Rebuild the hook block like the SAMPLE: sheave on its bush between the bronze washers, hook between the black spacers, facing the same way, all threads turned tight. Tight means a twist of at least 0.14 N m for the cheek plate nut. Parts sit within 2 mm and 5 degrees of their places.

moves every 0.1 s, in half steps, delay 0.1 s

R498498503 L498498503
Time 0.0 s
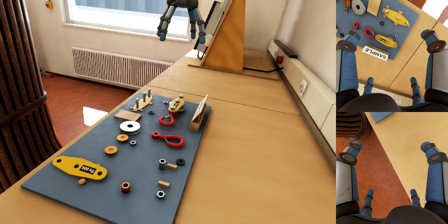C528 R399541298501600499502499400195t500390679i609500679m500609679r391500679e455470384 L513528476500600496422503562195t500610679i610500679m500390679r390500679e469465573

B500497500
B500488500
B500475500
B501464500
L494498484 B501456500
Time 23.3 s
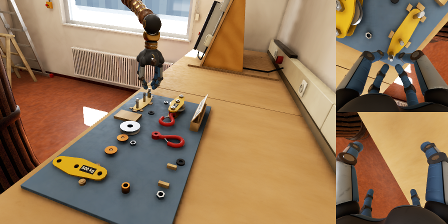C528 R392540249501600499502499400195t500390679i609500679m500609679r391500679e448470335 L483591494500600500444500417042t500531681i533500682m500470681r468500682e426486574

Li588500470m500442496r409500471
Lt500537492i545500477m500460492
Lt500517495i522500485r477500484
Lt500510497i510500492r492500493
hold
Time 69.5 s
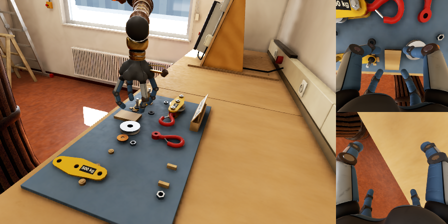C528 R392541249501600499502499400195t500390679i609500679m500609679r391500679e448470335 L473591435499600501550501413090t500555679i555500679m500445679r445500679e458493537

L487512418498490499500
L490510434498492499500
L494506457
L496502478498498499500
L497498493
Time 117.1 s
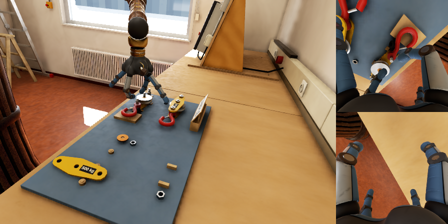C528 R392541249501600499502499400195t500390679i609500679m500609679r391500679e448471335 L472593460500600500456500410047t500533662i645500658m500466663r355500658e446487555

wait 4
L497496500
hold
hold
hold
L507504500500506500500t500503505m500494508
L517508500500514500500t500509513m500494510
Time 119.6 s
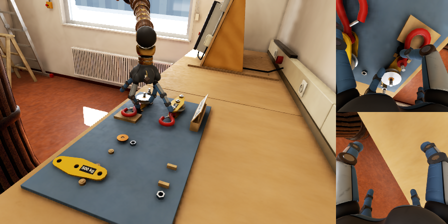C528 R392541249501600499502499400195t500390679i609500679m500609679r391500679e448471335 L481600459501600500441500420066t500543675i646500658m500458675r354500657e449490551

L512502501
L510502502
L512502504
L512504501
L512504501
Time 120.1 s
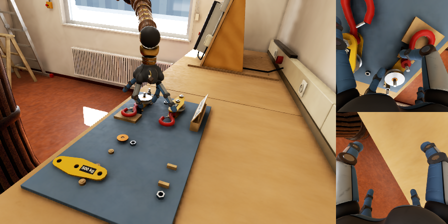C528 R392541249501600499502499400195t500390679i609500679m500609679r391500679e448471335 L484600459501600499441500419065t500542674i646500658m500458675r354500657e450490550

L510504502
L512502501
L510502500t500502501
L507500500
L504498501t500502501
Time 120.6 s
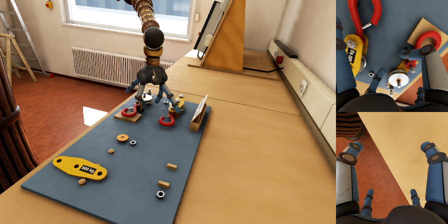C528 R392541249501600499502499400195t500390679i609500679m500609679r391500679e448471335 L488600459501600500441500419064t500542674i646500658m500458675r354500657e451491549

Lt500502501
Lt500501500
hold
Lt500499500
Lt500499500
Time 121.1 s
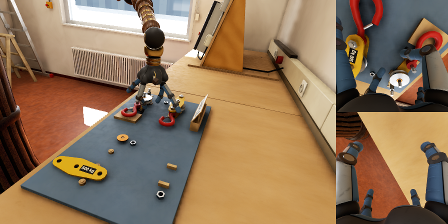C528 R392541249501600499502499400195t500390679i609500679m500609679r391500679e448471335 L488600459501600500441501419066t500544675i646500658m500458675r354500657e451491549

hold
hold
L500500500
L504498501
L507494500
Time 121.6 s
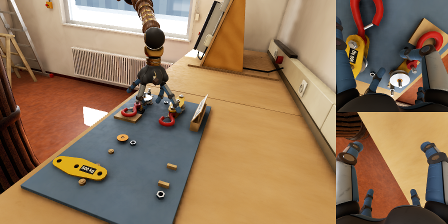C528 R392541249501600499502499400195t500390679i609500679m500609679r391500679e448471335 L489600459501600500441501419065t500543675i646500658m500458675r354500657e451491549

L506492499
L500494500
L499496502
hold
hold
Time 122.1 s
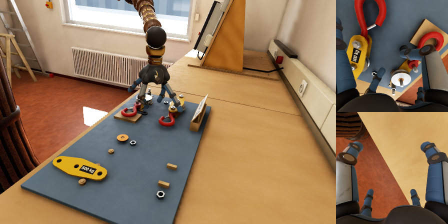C528 R392541249501600499502499400195t500390679i609500679m500609679r391500679e448471335 L490599459501600500441501419065t500543675i646500658m500458675r354500657e451490548

L490512500499500502500
L483524500
L486524500
L492520501
L494516501502500501500
L497514500
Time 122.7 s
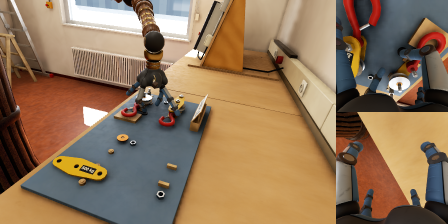C528 R392541249501600499502499400195t500390679i609500679m500609679r391500679e448471335 L488605459500600500441500419065t500543675i646500658m500458675r354500657e451493548

L506508499500498500500
L514508498500496500500t500502501
L519506494501494498500
L520506492t500503502
L520506492501494498500
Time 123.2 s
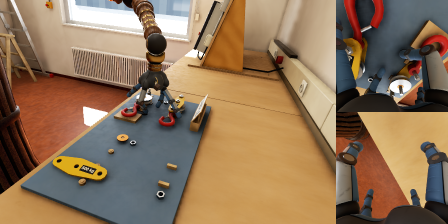C528 R392541249501600499502499400195t500390679i609500679m500609679r391500679e448471335 L490606458499600499442499418064t500541674i646500658m500458675r354500657e452495547

L521506495t500503502e509516484
L516506494502494497500
L513498495t500500499
L507490497501498498500
L500482500t500499499
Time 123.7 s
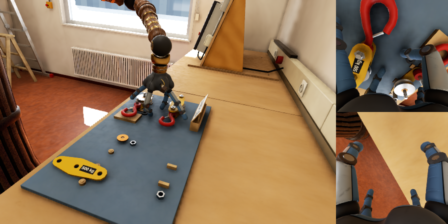C528 R392541249501600499502499400195t500390679i609500679m500609679r391500679e448471335 L495607455500600500446499416067t500544676i646500658m500458675r354500657e454497544

L499478502t500499500
L499482502
L497490500
L497496500
hold
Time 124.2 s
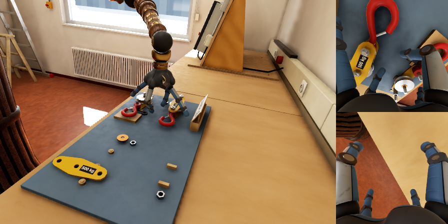C528 R392541249501600499502499400195t500390679i609500679m500609679r391500679e448471335 L495603455500600500446500416065t500543675i646500658m500458675r354500657e454494544

hold
L496480499t500506504m500494504
L489462495t500512504m500488504
L466466479500498500500t500516503m500483503
L439478462500496500500t500517501m500482501
L421490449t500518500m500481500
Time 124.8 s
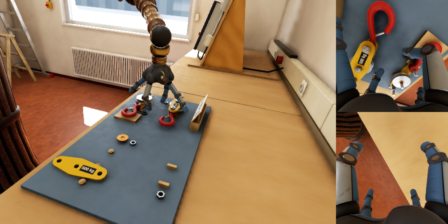C528 R392541249501600499502499400195t500390679i609500679m500609679r391500679e448471335 L492597453500600500447500415086t500553679i646500658m500448679r354500657e454491544

L415498443500498500500t500513500m500486500
L419502445500496500500
L429502455
L447502468
L463500479499498502500
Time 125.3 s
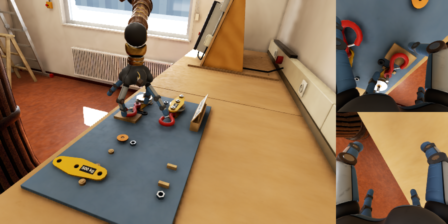C528 R392541248501600499502499400195t500390679i609500679m500609679r391500679e448471335 L471596439501600500449500414122t500571679i646500658m500429679r354500657e458491537

L481500492
L493500500500500500500
hold
L499498502
hold
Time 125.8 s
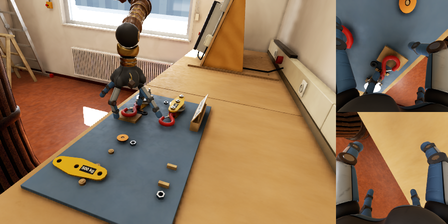C528 R392541249501600499502499400195t500390679i609500679m500609679r391500679e448471335 L466597436500600500450500413123t500571679i646500658m500429679r354500657e460492534

hold
L499512504
L501526506e498526499
L499530504
L498526503
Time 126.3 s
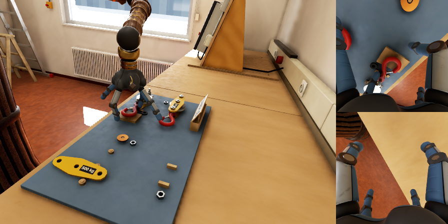C528 R392541249501600499502499400195t500390679i609500679m500609679r391500679e448471335 L467600436500600500450500413123t500571679i646500658m500429679r354500657e459495535

L498522503500500500500
L497518500
L497514500
L499512502
hold
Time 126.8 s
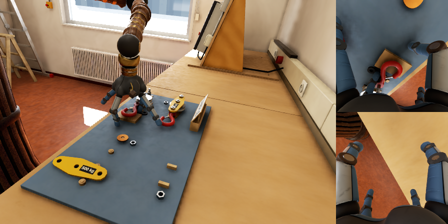C528 R392541249501600499502499400195t500390679i609500679m500609679r391500679e448471335 L467606437500600500450500413123t500571679i646500658m500429679r354500657e459499534

hold
hold
L502500501
L507498500
L511498498t500501500m501498500
L512498496
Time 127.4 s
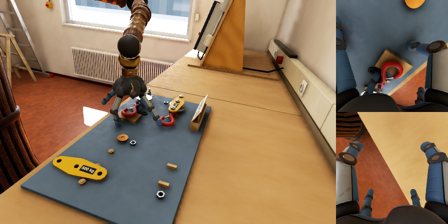C528 R392541249501600499502499400195t500390679i609500679m500609679r391500679e448471335 L468606437500600500450500413123t500571679i646500658m499429679r354500657e459499534

L514498498
L514498498
L514498498m500500501
L514498498m500501500
L514500498
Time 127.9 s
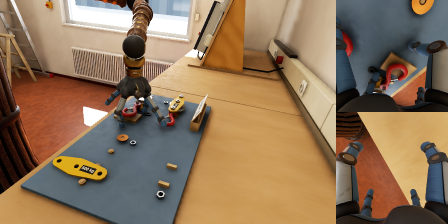C528 R392541249501600499502499400195t500390679i609500679m500609679r391500679e448471335 L472606435500600500450500413125t500572679i646500658m500427679r354500657e460498532

L513500499
hold
hold
hold
hold
L497482500t500494500m500506500
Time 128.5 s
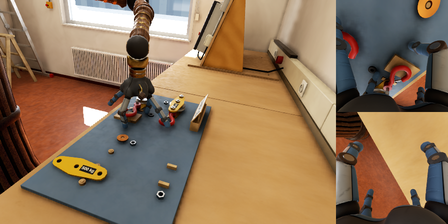C528 R392541249501600499502499400195t500390679i609500679m500609679r391500679e448471335 L475606435500600500450500413124t500572679i646500658m500429679r354500657e461498531

L501466506500498500500t500489500m500511500
L520466524500492500500t500488500m500512500
L539476542500484500500t500488500m500512500
L548488550500480500500t500488500m500512500
L549496549500480500500t500488500m500512500
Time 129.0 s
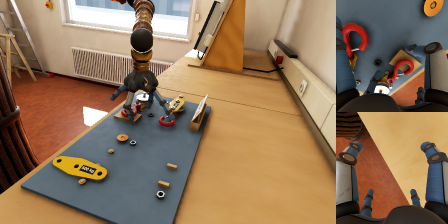C528 R392541248501600499502499400195t500390679i609500679m500609679r391500679e448471335 L479600439500600500456500410100t500560679i646500658m500440679r354500657e459494536

L537500538500484500500t500488498m500512499
L523500526500490500500t500488493m500512494
L509500511t500489490m500511490
L502498504500498497500t500490488m500511487
Lt500488490m500511489
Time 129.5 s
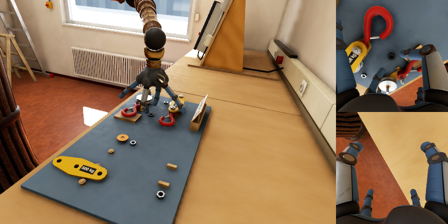C528 R392541249501600499502499400195t500390679i609500679m500609679r391500679e448471335 L488599448499600500467500406062t500540673i646500658m500459673r354500657e456493541

L497498500500500500500t500493497m500501501
Lt500499500i495500504m500502501r505500504
Lt500505502i501500500m500502498r499500500
Lt500503498m500502495
Lt500499497m500501496
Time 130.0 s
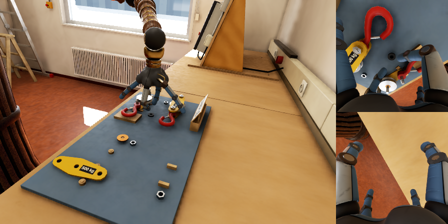C528 R392541249501600499502499400195t500390679i609500679m500609679r391500679e448470335 L489599448500600500468500405047t500533665i643500659m500466667r356500659e456493541

Lt500497498m500503499
Lt500497499
Lt500498500
Lt500498500
hold
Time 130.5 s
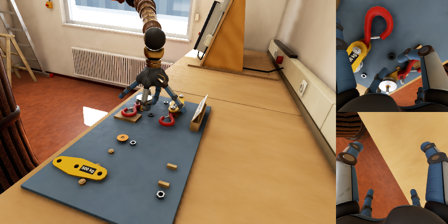C528 R392541249501600499502499400195t500390679i609500679m500609679r391500679e448471335 L488599448500600500468500405040t500531663i646500657m500471663r354500657e456493541

Lm500501500
Lt500499500
L499510502
L499526502
L498536499
L498538499501500498500e502534490
L499532502e501530491
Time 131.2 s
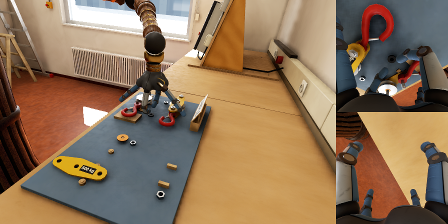C528 R392541249501600499502499400195t500390679i609500679m500609679r391500679e448471335 L489604448500600500468500405038t500529663i646500657m500472663r354500657e456496540

L499522502
L497510500
L496504502
hold
hold
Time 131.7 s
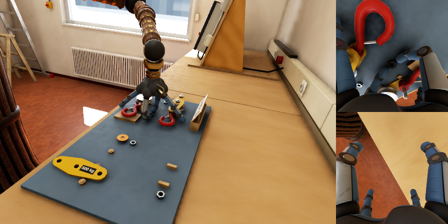C528 R392541249501600499502499400195t500390679i609500679m500609679r391500679e448470335 L489610448500600500468500405038t500529663i646500657m500472663r354500657e456500539

Lt500499500
Lt500495500m500505500
hold
Lt500495500m500505500
Lt500495500m500505500
Lt500495500m500505500
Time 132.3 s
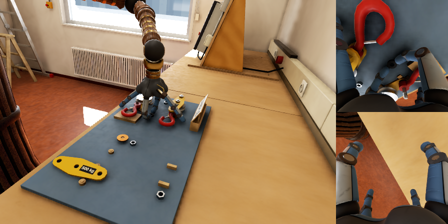C528 R392541249501600499502499400195t500390679i609500679m500609679r391500679e448470335 L489610448500600500468500405028t500524663i646500657m500476663r354500657e456500539

Lt500495500m500505500
Lt500499499m500502499r500500501
Lt500498497i496500503m500504496r504500503
Lt500498497i493500506m500505495r507500506
Lt500496498i492500506m500506496r509500507
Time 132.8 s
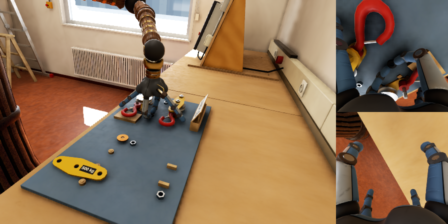C528 R392541249501600499502499400195t500390679i609500679m500609679r391500679e448470335 L489610448500600500468500405022t500521663i646500658m500479663r354500657e456500539

Li492500506m500505498r505500504
Li492500506r504500503
Li492500505m500506497r504500503
Li492500505r505500503
Li492500505
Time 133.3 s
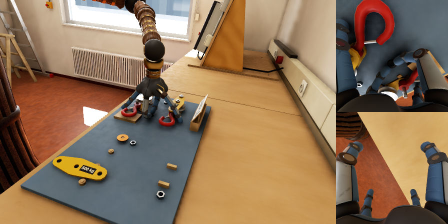C528 R392541249501600499502499400195t500390679i609500679m500609679r391500679e448470335 L489610448500600500468500405020t500520663i636500666m500480663r365500667e456500539

L497496500t500496497i492500505r504500503
L499486502
L499466502i492500505r502500501
L499444502i492500504
L486434510500504500500i492500504
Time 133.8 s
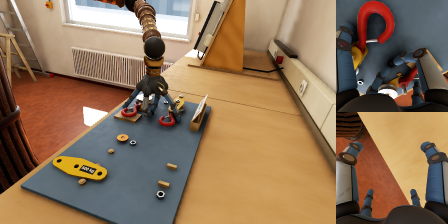C528 R392541249501600499502499400195t500390679i609500679m500609679r391500679e448471335 L489606448500600500468500405020t500520663i627500671m500480663r371500671e456498540

L467440523500514500500i493500504r503500502
L462456530498518499500i495500503r505500503
L467478526499514502500i496500502
L479492517500510503500r502500501
Li498500501r501500501
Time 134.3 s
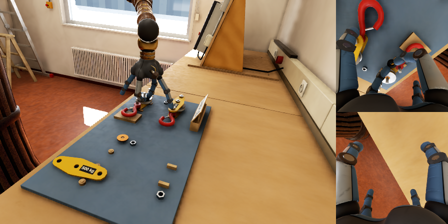C528 R392540249501600499502499400195t500390679i609500679m500609679r391500679e448470335 L482593453501600500458500409020t500520663i617500676m500480663r376500674e452488548

L497500500500500500500
hold
Lr497500498
L490498508r495500497
L480500515
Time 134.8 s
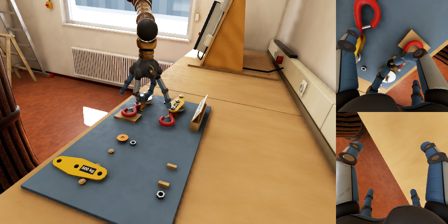C528 R392541249501600499502499400195t500390679i609500679m500609679r391500679e448470335 L481593454500600500456500410020t500520663i615500677m500480663r376500674e452488548

L470502523r499500499
L460502528r499500499
L464504526502500501500
L473508518r502500501
L484510509
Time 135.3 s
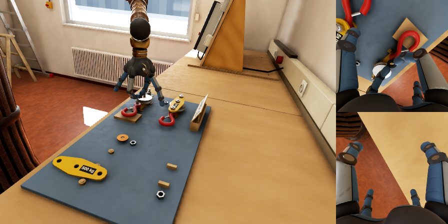C528 R392540249501600499502499400195t500390679i609500679m500609679r391500679e448470335 L473594460500600500456500410020t500520663i615500677m500480663r372500671e447487554

L494510501r505500503
L498510499
L499508502
L498506503
hold
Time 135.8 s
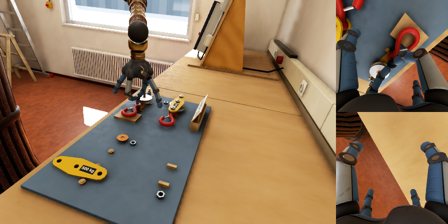C528 R392541249501600499502499400195t500390679i609500679m500609679r391500679e448470335 L472596460500600500456500410020t500520663i615500677m500480662r376500674e447488554

L497502500
hold
hold
L497506500
L497520500
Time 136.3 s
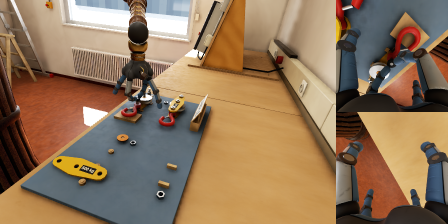C528 R392541249501600499502499400195t500390679i609500679m500609679r391500679e448470335 L472597461500600500456500410020t500520663i615500677m500480663r376500674e447489554

L497526500
L497522500
L497514500
hold
hold
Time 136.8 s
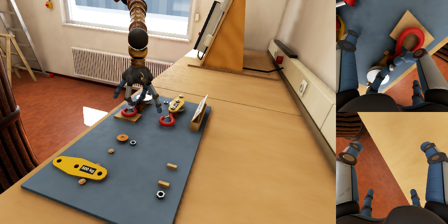C528 R392541249501600499502499400195t500390679i609500679m500609679r391500679e448470335 L472603461500600501456500410020t500520662i615500677m500480663r376500674e447492554

Lt500498499m500505498r501500500
Lt500499499m500501499r501500500
Lt500501500m500499500r499500500
Lt500502500m500498500
Lt500503500m500497500
Lt500503500m500497500
Lt500506500i507500497m500494500r495500496
Lt500506500i517500491m500494500r490500493
